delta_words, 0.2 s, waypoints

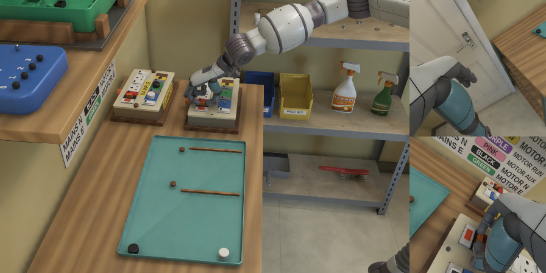R -6 882 1274, -4 100 -1, -99 -4 13, 7, tips 24 37 132, 27 75 135, 9 56 78. L 149 664 209, 0 100 0, 99 0 -12, 119, tips 21 14 152, 30 -130 154, 6 -130 154. Base. Camera 953, 0 63 78, 100 -1 0

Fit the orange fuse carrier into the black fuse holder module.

R up 6 away 1 tipaway 0 close 7t502507499i501493498m500500500 L left 1 up 1 away 1 tipaway 0
